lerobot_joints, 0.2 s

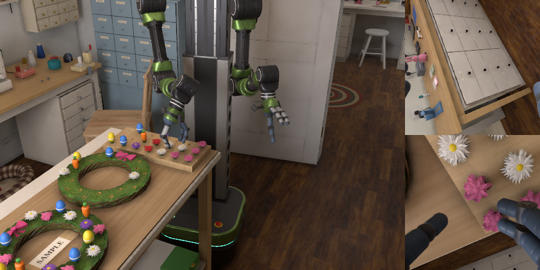R joints -37 20 93 -37 -95 -120, 540 36 986, 0 0 -100, -84 54 0, 52, tips 0 -35 146, 12 34 146, -12 34 146. L joints 30 -8 132 0 -108 0, 459 439 1047, 71 41 -56, -49 -28 -83, 126, tips 0 75 145, 12 -74 147, -12 -74 147. Torso joints 706. Base. Camera 1920 541 1795, -85 -24 -47, -27 96 0
{"right_j1.pos": -36.5, "right_j2.pos": 20.3, "right_j3.pos": 92.8, "right_j4.pos": -37.4, "right_j5.pos": -95.2, "right_j6.pos": -120.1, "right_grip.pos": 41, "right_thumb_x.pos": 0.0, "right_thumb_y.pos": -35.0, "right_thumb_z.pos": 145.8, "right_index_x.pos": 11.5, "right_index_y.pos": 33.6, "right_index_z.pos": 146.1, "right_middle_x.pos": -11.5, "right_middle_y.pos": 33.7, "right_middle_z.pos": 146.2, "left_j1.pos": 30.0, "left_j2.pos": -8.0, "left_j3.pos": 132.1, "left_j4.pos": 0.0, "left_j5.pos": -108.4, "left_j6.pos": 0.2, "left_grip.pos": 100, "left_thumb_x.pos": 0.0, "left_thumb_y.pos": 75.2, "left_thumb_z.pos": 145.4, "left_index_x.pos": 11.5, "left_index_y.pos": -74.1, "left_index_z.pos": 146.5, "left_middle_x.pos": -11.5, "left_middle_y.pos": -74.1, "left_middle_z.pos": 146.5, "t1.pos": 706.4, "forward.pos": 0.0, "left.pos": 0.0, "turn_left.pos": 0.0}

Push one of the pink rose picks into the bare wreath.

{"right_j1.pos": -44.6, "right_j2.pos": 16.9, "right_j3.pos": 97.7, "right_j4.pos": -39.7, "right_j5.pos": -101.3, "right_j6.pos": -115.3, "right_grip.pos": 41, "right_thumb_x.pos": 0.0, "right_thumb_y.pos": -34.9, "right_thumb_z.pos": 145.8, "right_index_x.pos": 11.5, "right_index_y.pos": 33.8, "right_index_z.pos": 146.0, "right_middle_x.pos": -11.5, "right_middle_y.pos": 33.9, "right_middle_z.pos": 146.2, "left_j1.pos": 30.0, "left_j2.pos": -8.0, "left_j3.pos": 132.1, "left_j4.pos": 0.1, "left_j5.pos": -108.4, "left_j6.pos": 0.2, "left_grip.pos": 100, "left_thumb_x.pos": 0.0, "left_thumb_y.pos": 75.2, "left_thumb_z.pos": 145.4, "left_index_x.pos": 11.5, "left_index_y.pos": -74.1, "left_index_z.pos": 146.5, "left_middle_x.pos": -11.5, "left_middle_y.pos": -74.1, "left_middle_z.pos": 146.5, "t1.pos": 706.4, "forward.pos": 0.0, "left.pos": 0.0, "turn_left.pos": 0.0}
